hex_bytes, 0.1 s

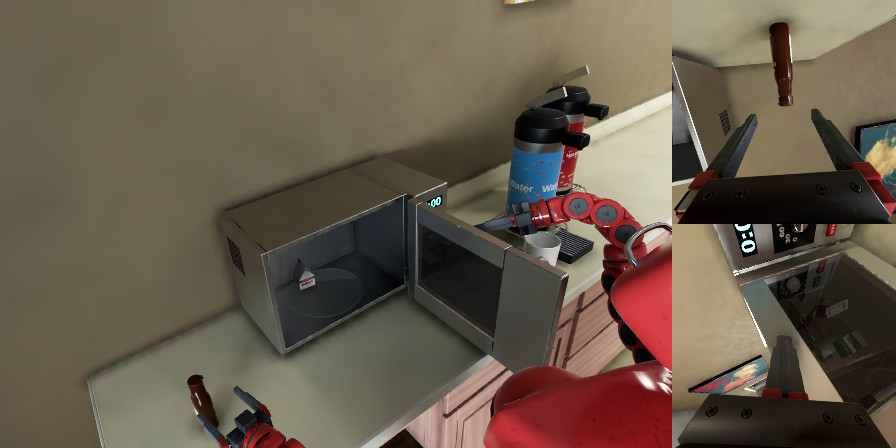R 308 588 947, -91 35 24, 20 86 -47, 0. L -316 775 609, -70 14 70, -70 -1 -71, 80. Camera 898, -4 50 87, 100 9 0

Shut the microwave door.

79C80D85D82181B806FFF7FF7FC80080080080000C
